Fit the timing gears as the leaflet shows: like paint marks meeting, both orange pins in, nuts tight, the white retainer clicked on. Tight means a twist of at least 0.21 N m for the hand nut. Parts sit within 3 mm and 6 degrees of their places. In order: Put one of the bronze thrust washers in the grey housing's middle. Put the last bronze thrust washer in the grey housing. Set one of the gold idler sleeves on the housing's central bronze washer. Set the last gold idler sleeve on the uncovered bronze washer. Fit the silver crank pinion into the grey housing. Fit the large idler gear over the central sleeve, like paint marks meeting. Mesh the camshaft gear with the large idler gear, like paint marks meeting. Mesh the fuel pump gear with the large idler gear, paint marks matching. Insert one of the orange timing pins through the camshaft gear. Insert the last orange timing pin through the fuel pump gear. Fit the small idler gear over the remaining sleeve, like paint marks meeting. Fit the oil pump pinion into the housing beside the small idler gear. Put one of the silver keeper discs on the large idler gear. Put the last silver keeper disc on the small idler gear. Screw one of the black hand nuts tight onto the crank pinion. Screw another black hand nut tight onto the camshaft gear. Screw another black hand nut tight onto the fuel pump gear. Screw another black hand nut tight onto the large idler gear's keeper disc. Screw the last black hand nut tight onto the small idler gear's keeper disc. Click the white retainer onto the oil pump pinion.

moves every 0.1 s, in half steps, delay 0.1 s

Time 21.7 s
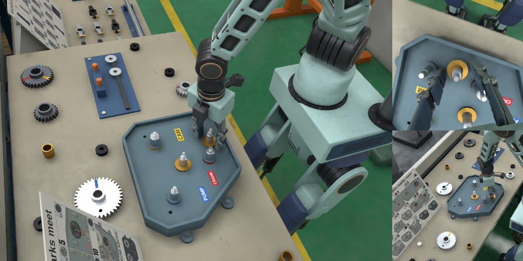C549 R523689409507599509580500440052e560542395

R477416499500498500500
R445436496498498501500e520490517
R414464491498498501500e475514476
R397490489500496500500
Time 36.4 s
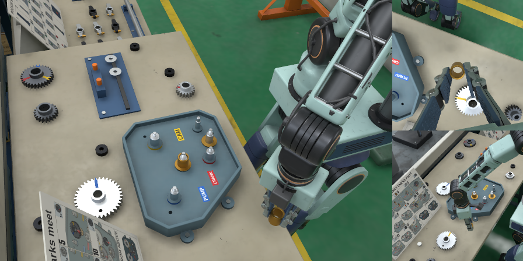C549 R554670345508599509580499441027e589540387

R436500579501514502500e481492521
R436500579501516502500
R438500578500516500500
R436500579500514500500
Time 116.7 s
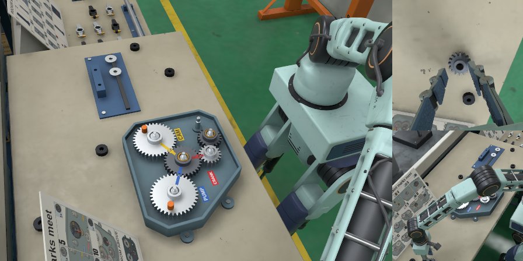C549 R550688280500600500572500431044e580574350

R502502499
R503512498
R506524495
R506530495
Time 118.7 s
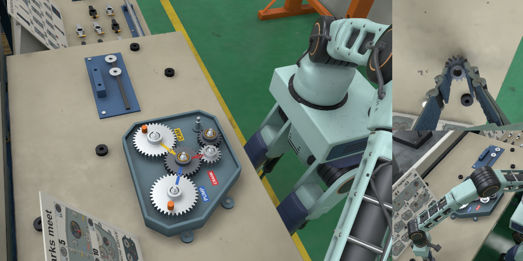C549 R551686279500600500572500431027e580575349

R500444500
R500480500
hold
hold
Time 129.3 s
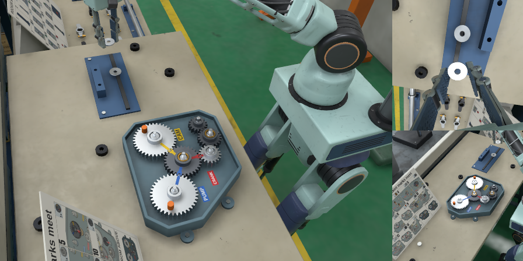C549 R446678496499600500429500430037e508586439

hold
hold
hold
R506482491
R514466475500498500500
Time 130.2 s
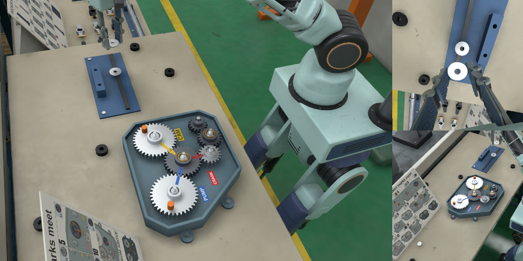C549 R452674486499600500433500426037e513575429

R554498411499488498500e541450435
R554498411500488497500e546454441
R554498408500488497500e550456446
R552498409499488498500e552460452
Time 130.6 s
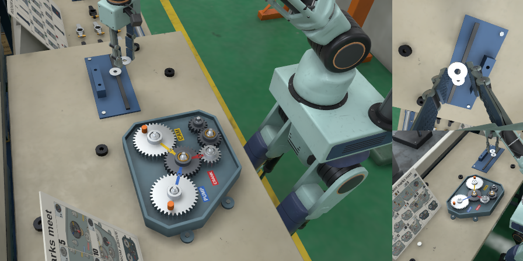C549 R463674465499600500440500420037e523563414

R554500411499486498500e552462457
R554500411499488498500
R552498409499488498500
R554498408499488498500
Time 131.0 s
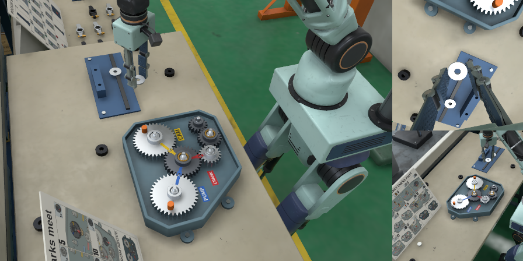C549 R475674445499600500448500415037e535554404

R552500409499488498500
R552500409499488498500
R552498409499488498500e557480473
R554498411499488498500e555482474
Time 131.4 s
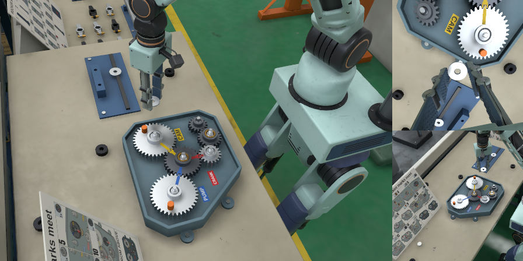C549 R486674425499600500456500410037e548547398

R554500408499486498500e553482481
R554500411500486497500e549484486
R551500410500488500500e549488489
R549502414500490500500
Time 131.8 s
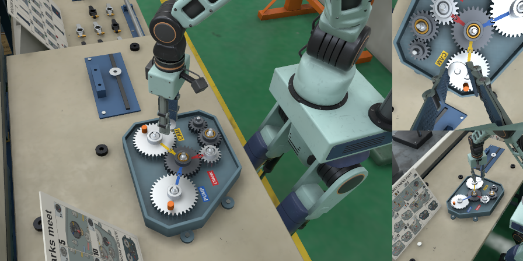C549 R498674405500600500465500406037e560543393

R538512437499492498500
R523518463499494498500
R508514484
hold
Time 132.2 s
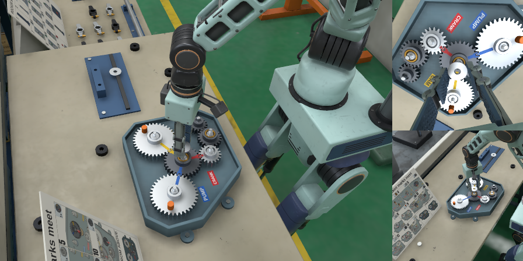C549 R506676391500600501471501404037e566542390

R500500500
hold
R500502500
R500512500
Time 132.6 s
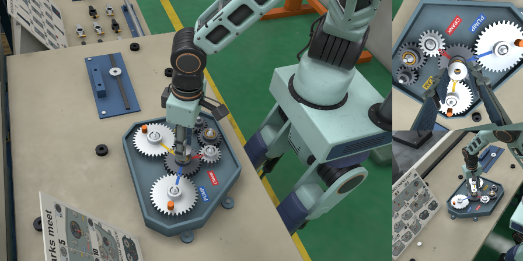C549 R506677390500600500471500404037e566543390

R500524500
R502528499
R500524500
R500514500
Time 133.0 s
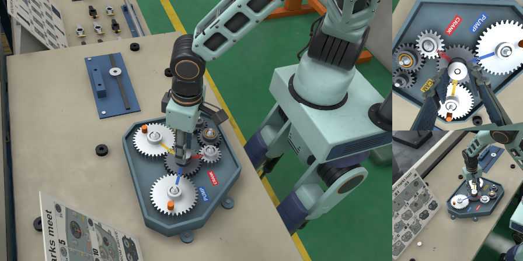C549 R506681390501600500471501404037e563544388

hold
hold
R501502502500500500515
R501502502500500500511
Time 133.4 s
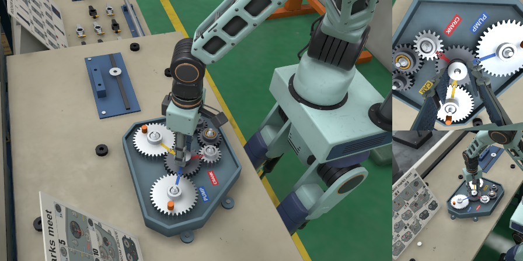C549 R506682390500600500471500404037e562545388

hold
hold
hold
hold
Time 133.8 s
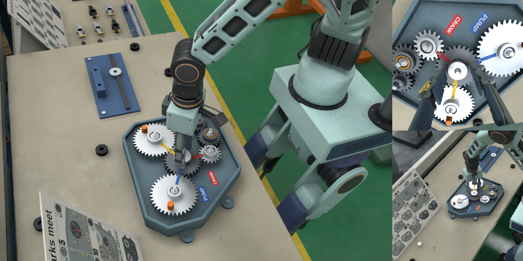C549 R507683390500600500471500404048e562545388

R498478501
R495456506500500500505
R481448531499504498500
R463454557499508498500
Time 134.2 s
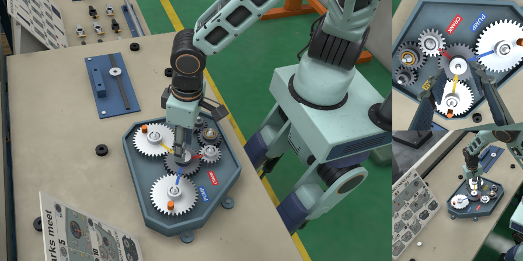C549 R506676391500600500471500404052e565543390

R450474577500510497500
R446494585500510497500e451516504
R444504589499512496500e437524502
R446504589499514496500e436524507
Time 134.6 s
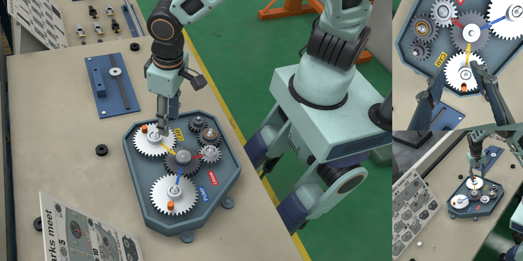C549 R495672409502600499464500407053e559543395

R446502589499514498500e438526513
R445502587500512500500
R444504589500512497500
R445504587500512497500
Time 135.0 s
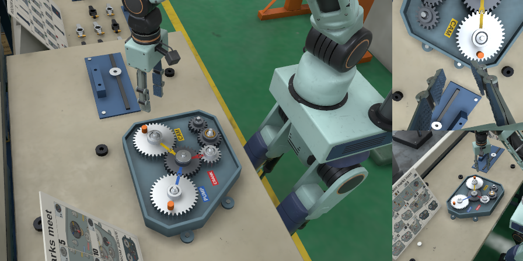C549 R483672428505600497455500411053e545549398

R445504587499512498500
R447502586499514498500
R445502587500514500500
R445504587500512500500
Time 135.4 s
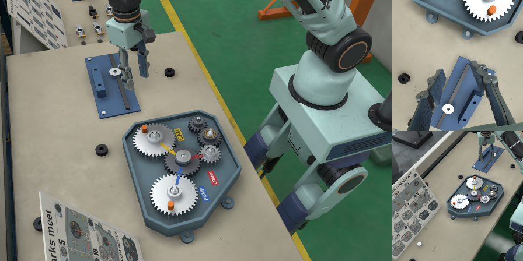C549 R471673448507600496446500416053e530557406

R445504587499512498500e442552550
R445504587499514498500e446556555
R445510587498514501500e451558561
R447520583498512501500
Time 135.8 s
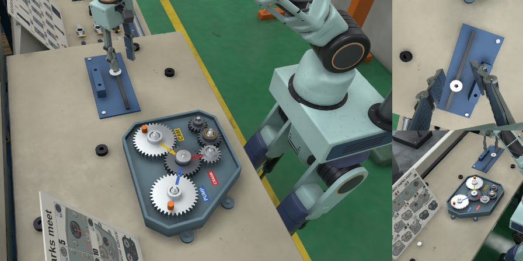C549 R459673468508599494438501421053e517569418

R458544568499512498500
R470566550499512498500
R482568526498508501500
R493554510500506503500
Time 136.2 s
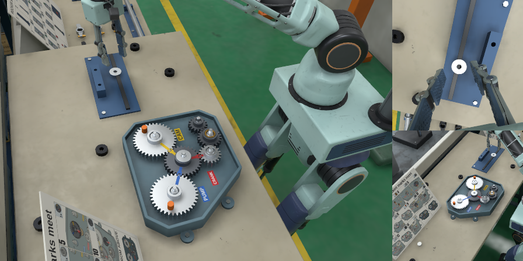C549 R451684481510599491432501427053e508584432

R500526500
R500508497
hold
hold
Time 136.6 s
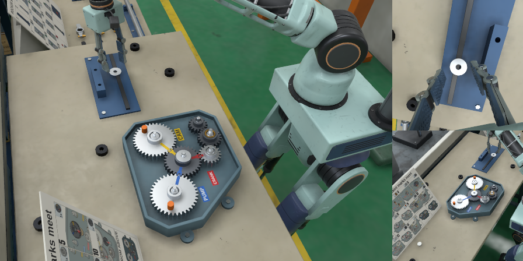C549 R451689482509599491430500428053e506588434

R500512500
R499526498
R500530497
R502526499
